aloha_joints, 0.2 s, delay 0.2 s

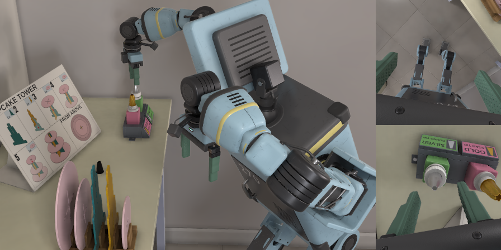R joints 61 134 -69 80 132 -75 139, 125 -761 187, 0 1 -100, 21 98 1, 53. L joints 154 20 -81 100 -52 103 -93, 363 47 345, 0 0 -100, 0 -100 0, 110. Torso joints 391. Base. Camera 969 937 1096, -47 -72 -51, -84 54 0
[2.685, 0.357, -1.407, 1.751, -0.909, 1.802, -1.617, 1.00, 1.057, 2.343, -1.207, 1.394, 2.309, -1.317, 2.432, 0.48, 0.391, 0.000, 0.000, 0.000]

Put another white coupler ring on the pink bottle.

[2.685, 0.357, -1.407, 1.751, -0.909, 1.802, -1.617, 1.00, 1.048, 2.350, -1.008, 1.545, 2.236, -1.369, 2.190, 0.52, 0.391, 0.000, 0.000, 0.000]
